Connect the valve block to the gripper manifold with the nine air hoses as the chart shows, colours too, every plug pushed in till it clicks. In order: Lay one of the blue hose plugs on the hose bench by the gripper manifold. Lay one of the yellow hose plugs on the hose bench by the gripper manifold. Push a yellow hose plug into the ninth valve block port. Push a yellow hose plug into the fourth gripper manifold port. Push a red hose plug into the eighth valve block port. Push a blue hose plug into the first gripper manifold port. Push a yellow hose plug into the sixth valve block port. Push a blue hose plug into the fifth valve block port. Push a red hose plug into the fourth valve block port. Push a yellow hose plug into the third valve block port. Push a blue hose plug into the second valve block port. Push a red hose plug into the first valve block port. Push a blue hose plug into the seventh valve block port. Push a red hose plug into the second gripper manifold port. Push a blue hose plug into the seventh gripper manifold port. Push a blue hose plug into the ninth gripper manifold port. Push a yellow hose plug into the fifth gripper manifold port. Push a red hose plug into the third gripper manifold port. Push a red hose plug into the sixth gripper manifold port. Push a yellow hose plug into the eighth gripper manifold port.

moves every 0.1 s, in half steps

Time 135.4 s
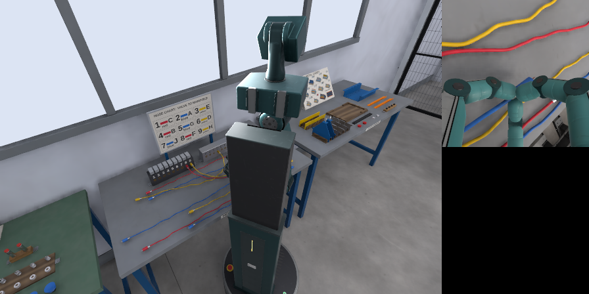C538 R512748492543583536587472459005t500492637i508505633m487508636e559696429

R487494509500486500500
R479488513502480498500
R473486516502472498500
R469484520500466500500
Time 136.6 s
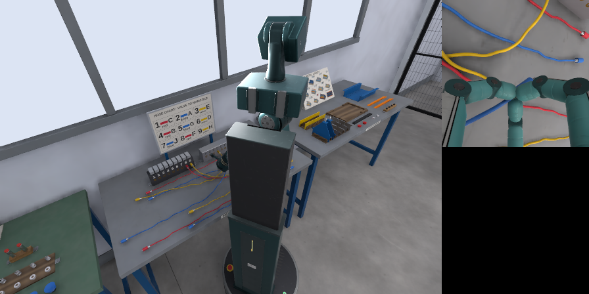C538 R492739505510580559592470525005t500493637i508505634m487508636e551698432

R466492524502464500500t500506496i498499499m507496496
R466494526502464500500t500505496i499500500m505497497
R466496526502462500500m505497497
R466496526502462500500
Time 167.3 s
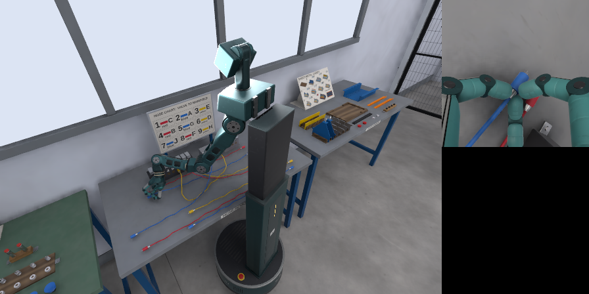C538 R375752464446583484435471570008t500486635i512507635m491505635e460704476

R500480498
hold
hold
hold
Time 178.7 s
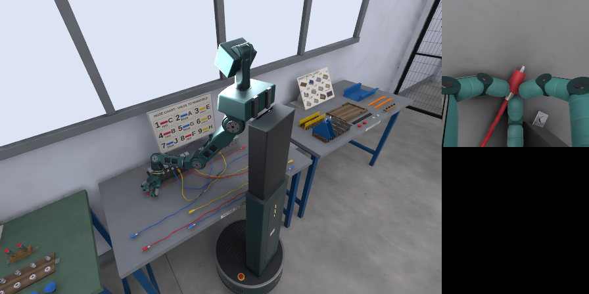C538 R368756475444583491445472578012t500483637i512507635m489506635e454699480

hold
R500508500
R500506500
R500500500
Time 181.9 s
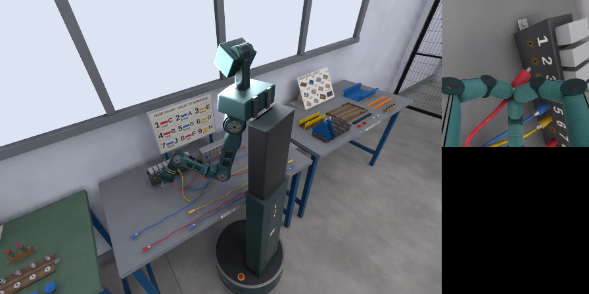C538 R396738482453577543531469590004t500487636i506504633m491505636e487716470

R538502507504536504500
R535504509504536502500
R533508512504536502500
R527514520504536502500
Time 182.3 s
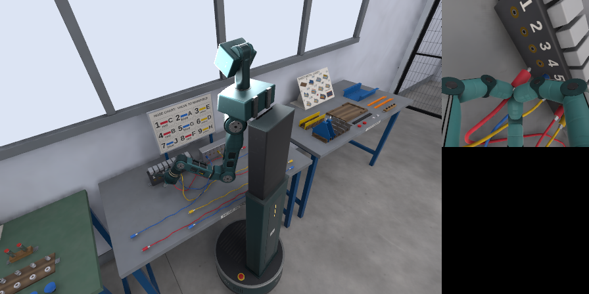C538 R403738484463575555552468579004t500487636i506504633m491505636e493717469

R514524531502532502500
R499532542502522500500
R489532541502512500500
R486524531t500504498m505497497
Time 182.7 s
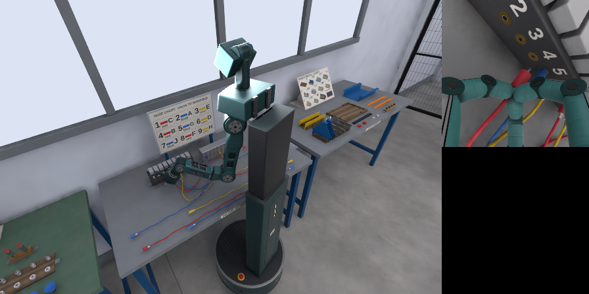C538 R403745493474574561566467568004t500487636i506504633m491505636e493717469

R491514517500502500500i499499500
hold
hold
R500500500
hold
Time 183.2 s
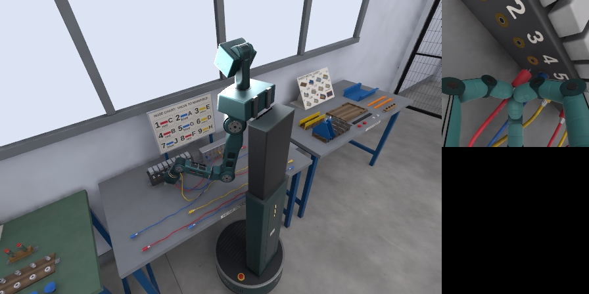C538 R403746494474574562566467568003t500488636i506503634m491505637e492717469

R500500502
R498500504498498500500
R498500504496496500500
R498500506
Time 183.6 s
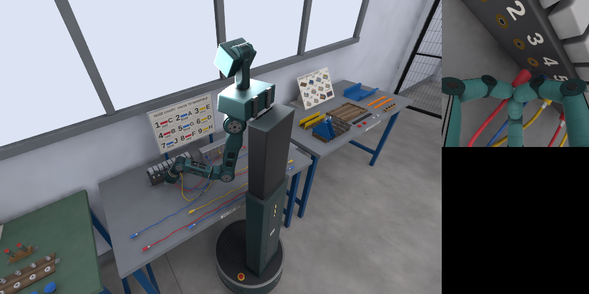C538 R402746495473575560565468569003t500488636i506503634m491505637e492717470

R496500506498498498500
R495502508498496498500
R495502510496496498500
R493500510
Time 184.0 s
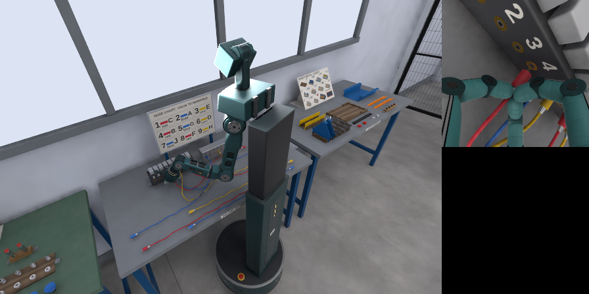C538 R401747496473577558563469571003t500488636i506503634m491505637e491717470

R491500511
R493500512
R493500510
R495500510500500500500t500504498i498499500m506497496
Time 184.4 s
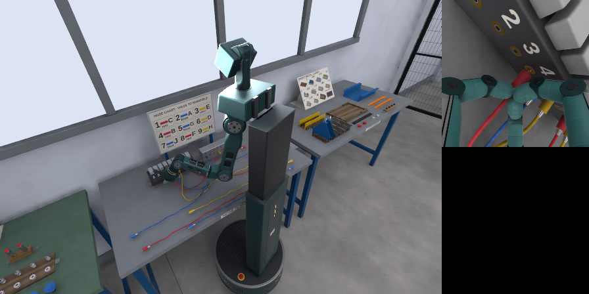C538 R400747497473577557563469571003t500488636i506503633m491505637e489716471

Rt500505497i498499499m507496495
hold
hold
R493500512t500509494i493496495m512493490
R489500517t500514490i487493489m518490484
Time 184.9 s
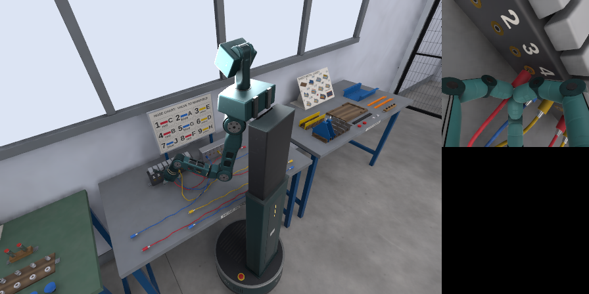C538 R400747497473578557562469572003t500488636i505503633m491505637e489716471

R486500523t500516488i485491487m520488481
R486500525
R484498529
R484498533502500502500
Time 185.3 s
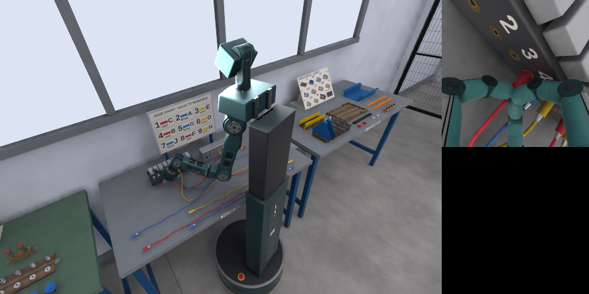C538 R399747499473578557562469572001t500488636i503502631m490506637e487716472

R488500529
hold
hold
R493498516
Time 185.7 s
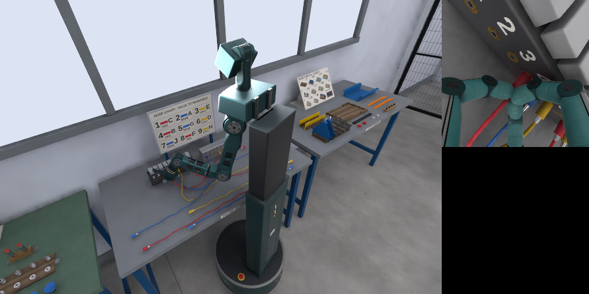C538 R399747499473578556561469572001t500488636i503502631m490506637e487716472

R498498506i487493489
R500500500t500510492i493496494m515491486
R502500494t500501497i504502501m504498494
R505500490t500494501i512507505m495503499
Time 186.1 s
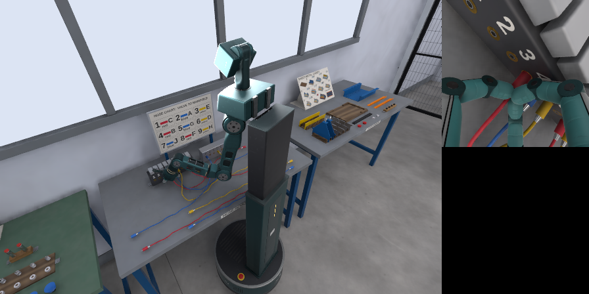C538 R399747499473577557562469572002t500488636i504502632m490506637e488716471

R507498484t500492501i512507505m493504500
R510486477m492505501
R514476473500498500500t500497500m493504501
R522464467500490500500m498501500
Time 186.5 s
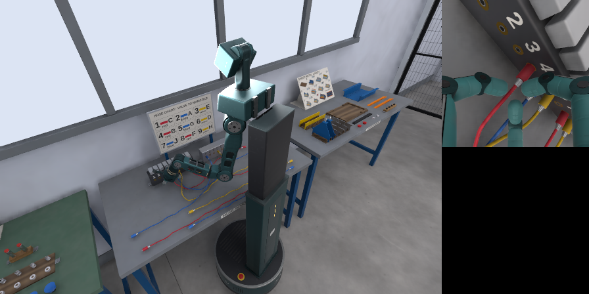C538 R401745495473577557562469572020t500481637i515509636m484509636e490717470

R535458462498478498500m501500500
R543468461498470498500
R545482461498466498500
R545494459498464498500
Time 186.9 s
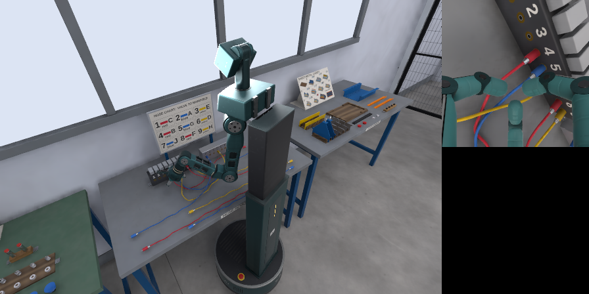C538 R409737485462578549545469584021t500481636i516509637m483510636e498718469

R545498453498464498500
R547504437498464500500
R548508421500466502500
R546514411500472502500
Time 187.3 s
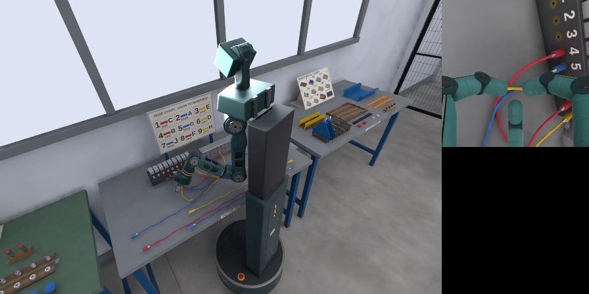C538 R419738471450578537522470593021t500481636i516509637m483510636e510718469

R545518407500478502500
R539520406498482504500
R537522404498484506500
R540522411498478504500
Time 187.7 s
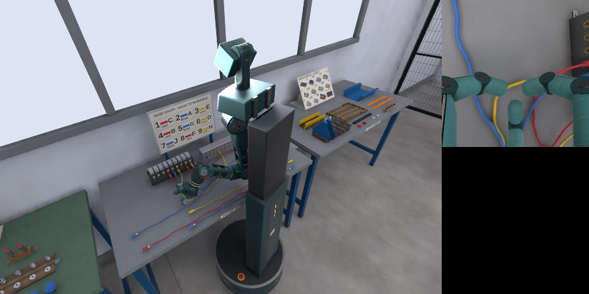C538 R428742450443577529509470595021t500481636i516509637m483510636e519717474

R546520423498470502500
R546512447498466500500
R540506471498464496500
R537502487498462496500
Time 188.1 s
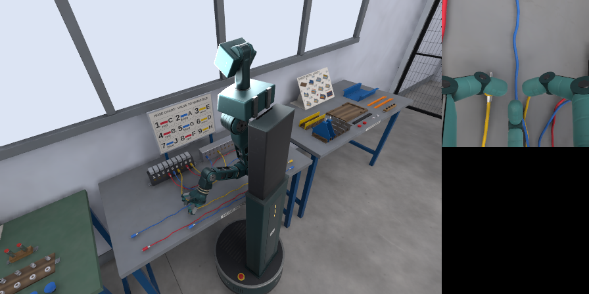C538 R437745437437577514486471595021t500481636i516509637m483510636e524716480

R532500498500462496500
R530500508500464494500
R529498512500464494500
R529498514502464494500
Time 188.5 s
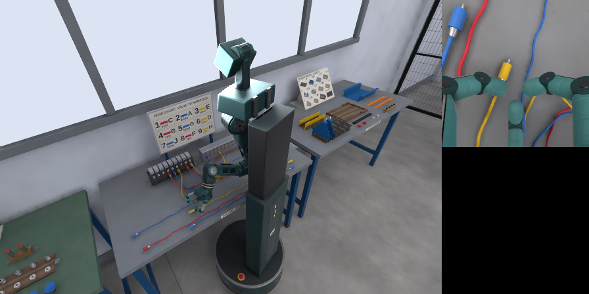C538 R444744438439579497459472587021t500481636i516509637m483510636e531714479

R527500516504464494500
R523504516504464494500
R521506514504466494500
R515512509504470494500
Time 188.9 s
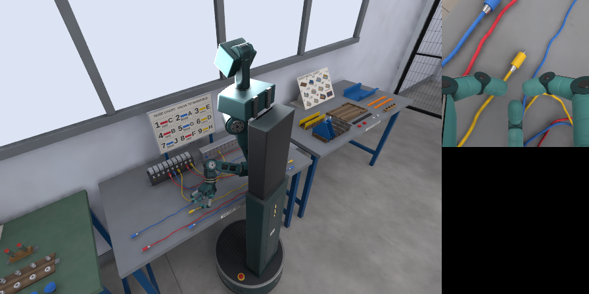C538 R450745441444581483436471571021t500481636i516509637m483510636e533714474

R510518507502476496500
R500524502502484498500
R494526500502490498500
R494516500
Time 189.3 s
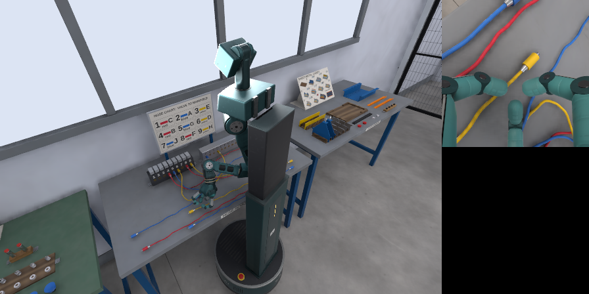C538 R451750441449583476426472561021t500481636i516509637m483510636e531715471

R498506500
hold
hold
R490500495500502500500
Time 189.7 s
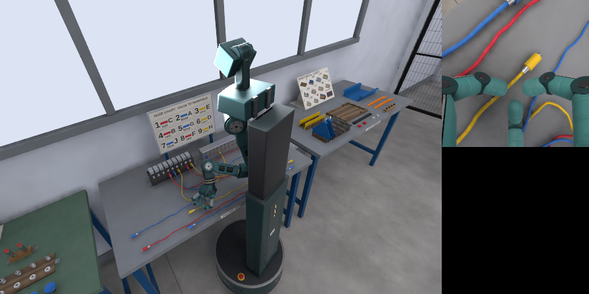C538 R451751441449583477426472561021t500481636i516509637m483510636e531715471

R481504491500504500500
R475508488500504500500
R473510488500504500500
R473512488500504500500
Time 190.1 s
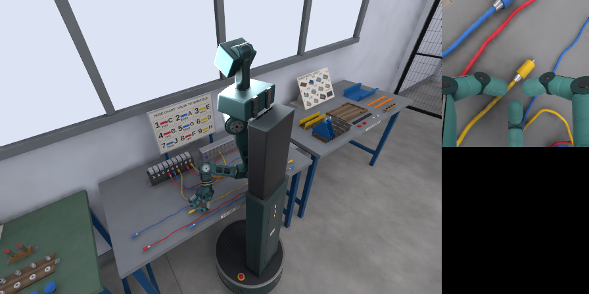C538 R446752439448583478428472563021t500481636i516509637m483510636e526716472

R477514490500504500500
R482516493
R488516495
R492512497
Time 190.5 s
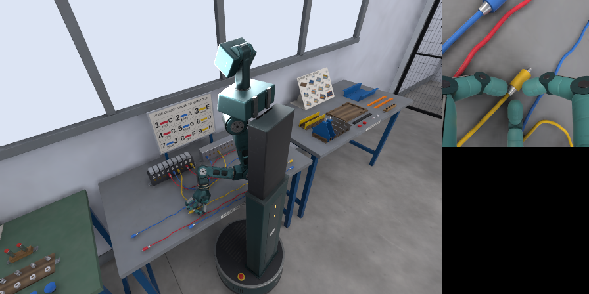C538 R442756437448583479429472564021t500481636i516509637m483510636e523717472

R496510498
hold
hold
R498506500t500505501i495497500m504498501
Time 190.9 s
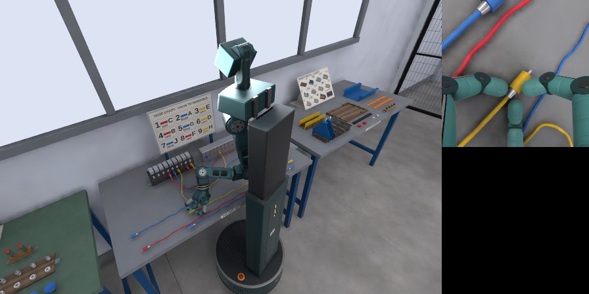C538 R441756437448583479429471564021t500481636i516509637m484509636e522717472

hold
Ri498499499
Rt500505500i501500500m505497500
R502508500500502498500t500500499m505497499
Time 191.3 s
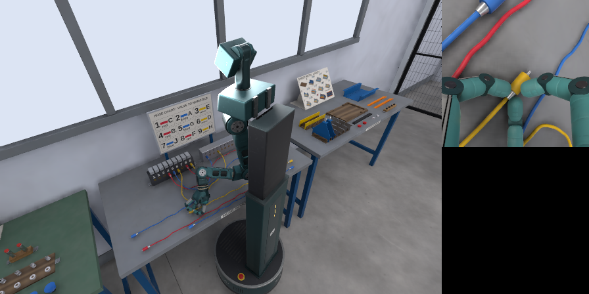C538 R441756437448583479429471564013t500486637i514508636m488507637e522717472

hold
Rt500502498i498499499m502499498
Rt500505498i495497498m504498497
hold
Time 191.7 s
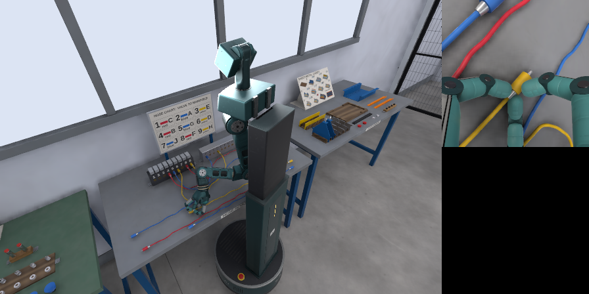C538 R441757437448583479429472565011t500486636i515508636m490506636e522717472

Ri495497498
Rm504498497
Ri497498499
hold
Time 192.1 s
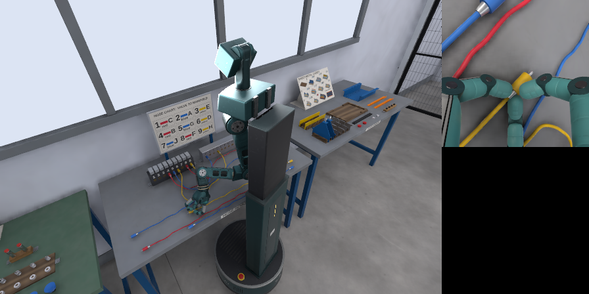C538 R441757436448583479429472565009t500487637i512507634m490506636e522717472

hold
R500504502t500504497i499499501
R500496502
R502486502
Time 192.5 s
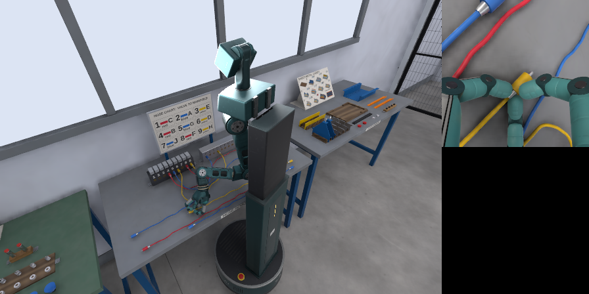C538 R441756437448583479429472565009t500487636i512507634m490506636e522717472

R500474500t500504497i498499500m505497496
R500466500t500503498i498499499m504498497
R500466500
R500476500i498499499
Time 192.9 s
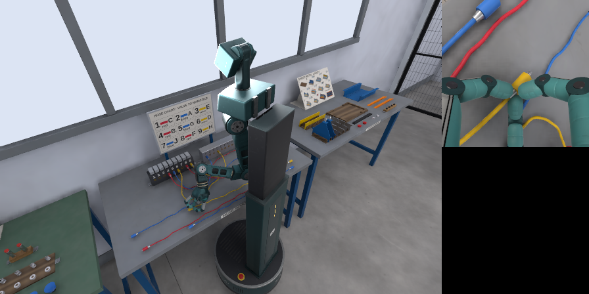C538 R441750437448583479429472565008t500488636i511506634m490506636e520717472

R500488500
hold
R500500500
hold
R496498504500504500500
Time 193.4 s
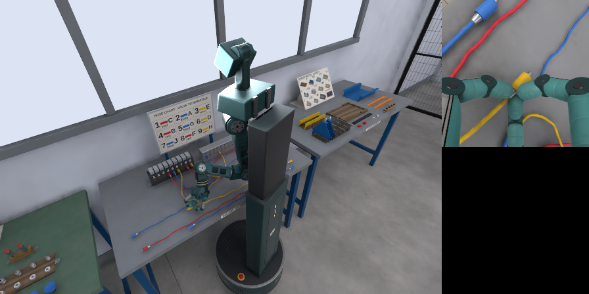C538 R441748437448583479429472565007t500488636i511506634m490506636e520717472

R491494509500510500500
R485490517500516502500
R478488523500522502500
R472484528500528502500
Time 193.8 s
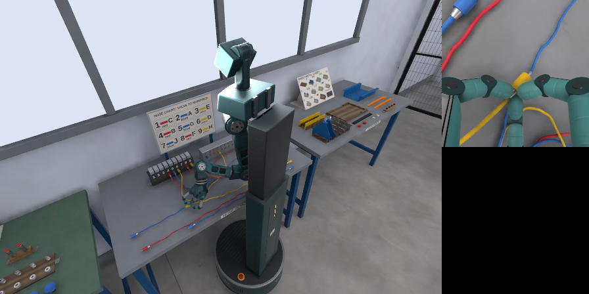C538 R438746440445583485437472573007t500488636i511506634m490506636e519717471

R468482534500532504500
R465482536500536504500
R465482536500536504500
R465482536500536504500
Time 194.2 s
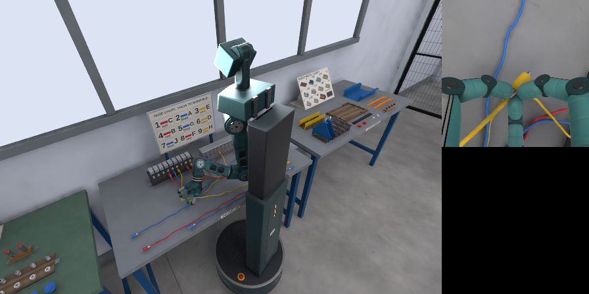C538 R430742448442581500459471586007t500488636i511506634m490506636e517718470

R465484538500536502500
R465486538500536502500
R465488536502538504500
R465490536502536504500
